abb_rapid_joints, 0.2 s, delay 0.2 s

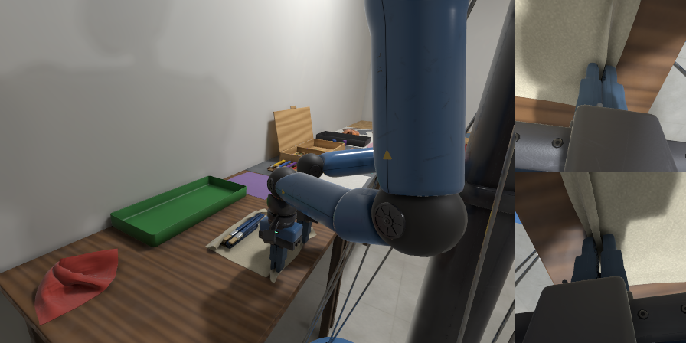R joints -43 -18 102 0 -84 -47, 251 -53 13, 0 0 -100, 100 0 0, 8. L joints -33 -23 106 0 -83 -57, 251 104 14, 0 0 -100, -100 0 0, 5. Torso joints 776. Base. Camera -2 626 456, 50 -80 -32, -84 -54 4
T_ROB_R: MoveAbsJ [-43.2,-17.9,102.5,0.3,-84.5,-47.1], vmax, fine, tool0;
T_ROB_R: g_MoveTo 7.9;
T_ROB_L: MoveAbsJ [-33.2,-22.8,105.9,0.0,-83.0,-56.7], vmax, fine, tool0;
T_ROB_L: g_MoveTo 5.0;
Set_torso [776.2];
Set_base [0.0,0.0,0.0];

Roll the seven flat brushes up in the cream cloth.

T_ROB_R: MoveAbsJ [-43.1,-18.0,102.0,0.2,-84.1,-47.1], vmax, fine, tool0;
T_ROB_R: g_MoveTo 7.3;
T_ROB_L: MoveAbsJ [-33.7,-22.8,106.4,-0.4,-83.7,-56.1], vmax, fine, tool0;
T_ROB_L: g_MoveTo 19.0;
Set_base [-0.1,0.1,0.0];
